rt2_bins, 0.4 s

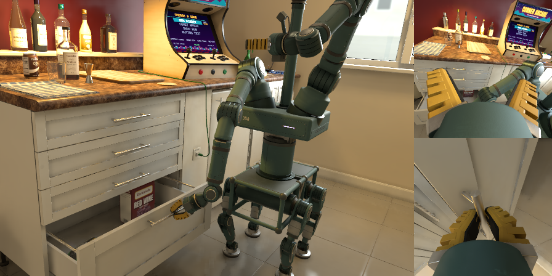R 554 -223 221, 36 -72 -59, 0 64 -77, 9. L 488 60 943, -21 -97 -7, -98 21 3, 87. Camera 1549 598 936, -79 -54 -28, -58 81 6

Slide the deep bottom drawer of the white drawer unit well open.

0 128 148 128 128 128 128 247 128 128 128 128 128 128 1
